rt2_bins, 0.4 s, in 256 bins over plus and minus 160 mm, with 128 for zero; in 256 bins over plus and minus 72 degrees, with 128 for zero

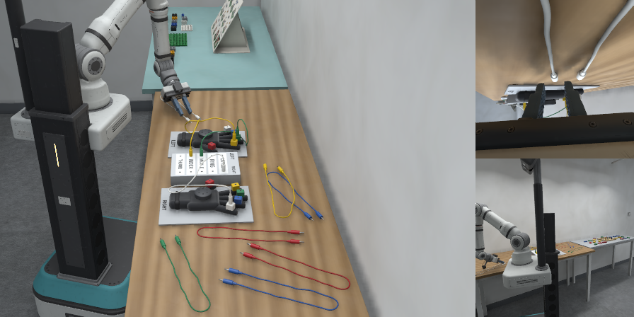R 277 -293 33, -57 -59 -57, 72 -69 0, 28. Base. Camera -1698 -1009 1051, 84 21 -51, 25 -97 1

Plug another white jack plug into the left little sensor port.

0 121 120 116 128 128 128 191 128 128 128
